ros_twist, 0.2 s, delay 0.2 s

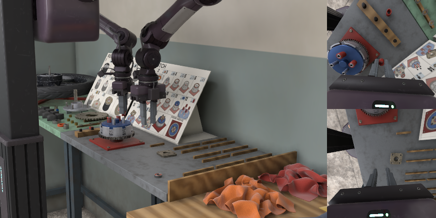R 288 -126 132, 0 0 -100, 100 1 0, 24. L 363 190 102, 1 1 -100, 76 65 1, 16. Base. Camera -521 -1466 508, 53 82 -21, 84 -54 0

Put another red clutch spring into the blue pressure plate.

right_twist: {linear: {x: 0.000, y: 0.000, z: 0.000}, angular: {x: 0.00, y: 0.00, z: 0.00}}
right_gripper: {position: 0.024}
left_twist: {linear: {x: -0.128, y: -0.141, z: 0.067}, angular: {x: 0.00, y: 0.00, z: 0.00}}
left_gripper: {position: 0.012}
cmd_vel: {linear: {x: 0.000, y: 0.000}, angular: {z: 0.00}}
